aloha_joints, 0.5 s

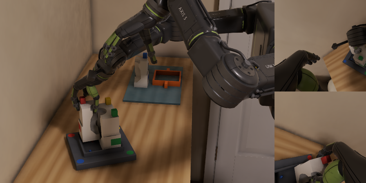R joints 86 -7 -96 48 55 -77 81, 640 41 153, -2 -2 -100, 94 -34 -1, 44, tips 15 17 124, 25 74 125, 6 77 125, -10 42 56, -22 42 51. L joints 106 55 -70 112 80 -97 55, 464 229 409, 0 0 -100, -100 0 0, 96, tips 15 12 123, 21 -106 124, 4 -106 125, -13 -107 122, -28 -104 102. Torso joints 449. Base. Camera 327 1281 823, 10 -90 -43, -99 -12 0
[1.854, 0.960, -1.219, 1.960, 1.398, -1.695, 0.954, 1.00, 0.015, 0.012, 0.123, 0.021, -0.106, 0.124, 0.004, -0.106, 0.125, -0.013, -0.107, 0.122, -0.028, -0.104, 0.102, 1.508, -0.120, -1.678, 0.832, 0.956, -1.337, 1.412, 0.46, 0.015, 0.017, 0.124, 0.025, 0.074, 0.125, 0.006, 0.077, 0.125, -0.010, 0.042, 0.056, -0.022, 0.042, 0.051, 0.449, 0.000, 0.000, 0.000]

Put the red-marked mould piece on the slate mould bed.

[1.851, 0.962, -1.220, 1.966, 1.396, -1.691, 0.956, 1.00, 0.015, 0.012, 0.123, 0.021, -0.106, 0.124, 0.004, -0.106, 0.125, -0.013, -0.107, 0.122, -0.028, -0.104, 0.102, 1.457, -0.124, -1.629, 0.829, 0.870, -1.348, 1.411, 0.30, 0.018, 0.051, 0.114, 0.022, 0.056, 0.121, 0.006, 0.061, 0.120, -0.010, 0.042, 0.056, -0.022, 0.042, 0.051, 0.451, 0.000, 0.000, 0.000]
